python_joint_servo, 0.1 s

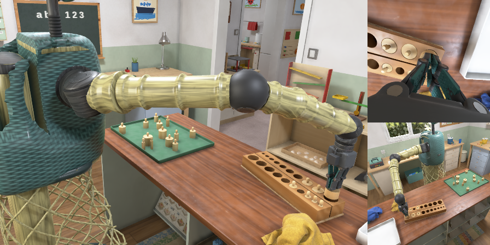R joints 110 59 39 60 -63 -68 3, 777 -763 120, -1 0 -100, -21 -98 0, 5. Torso joints 695. Base. Camera -284 -1191 727, 57 74 -36, 80 -60 3
arm.servo_j([1.927, 1.027, 0.675, 1.054, -1.097, -1.193, 0.058])
arm.gripper.move(0.005)
torso.move(0.695)
base.move(0.000, 0.000, 0.000)

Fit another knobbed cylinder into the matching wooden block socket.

arm.servo_j([1.928, 1.029, 0.672, 1.057, -1.099, -1.191, 0.058])
arm.gripper.move(0.000)
